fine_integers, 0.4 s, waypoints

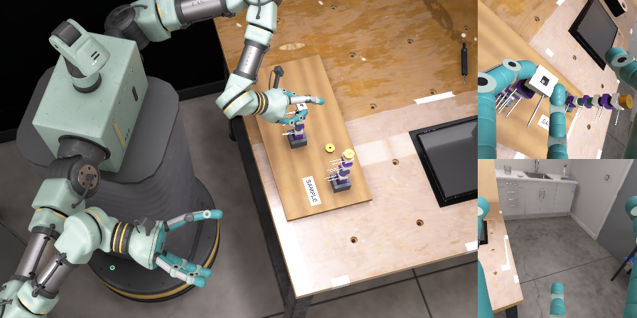R 420 -373 562, 100 3 -7, 0 -94 -35, 142, tips 0 -82 147, 71 41 147, -71 41 147. L 528 169 239, 70 40 -59, 63 4 78, 54, tips 0 62 147, 29 -17 147, -8 -5 147. Camera 583 -677 1749, -12 40 -91, 97 23 -2
41976,-37255,56242,-20996,3422,-19430,14210,0,-8181,14668,7070,4080,14674,-7069,4080,14674,52804,16894,23942,15594,19903,11891,5412,0,6187,14674,2949,-1686,14669,-815,-456,14702

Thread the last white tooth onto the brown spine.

41933,-37273,56251,-20994,3425,-19434,14210,0,-8180,14669,7068,4079,14675,-7068,4079,14675,52869,16868,21916,15638,19897,11905,3917,0,6166,14605,2152,-1360,14490,-28,-645,14431
